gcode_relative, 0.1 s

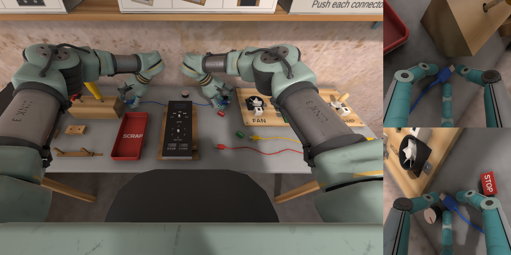R 603 -150 22, 5 -62 -79, -6 78 -62, 36, tips 0 -25 147, 23 13 146, -23 13 147. L 608 289 22, 2 62 -79, 2 79 62, 36, tips 0 25 147, 23 -13 146, -23 -13 146. Base. Head 0 54. Camera 100 1 520, 58 0 -82, 0 -100 0

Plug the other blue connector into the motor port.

T1 G91 G1 X0.0 Y-0.2 Z-0.6 A0.0 B0.0 C0.0 S27.1
T1 M100 (thumb) 0.0 3.1 0.0
T1 M100 (index) -2.4 -1.5 0.0
T1 M100 (middle) 2.1 -1.0 0.0
T2 G91 G1 X0.0 Y0.1 Z-1.8 A0.0 B0.0 C0.0 S27.9
T2 M100 (thumb) 0.0 -3.1 -1.0
T2 M100 (index) -2.4 1.6 0.0
T2 M100 (middle) 2.5 1.6 -0.1
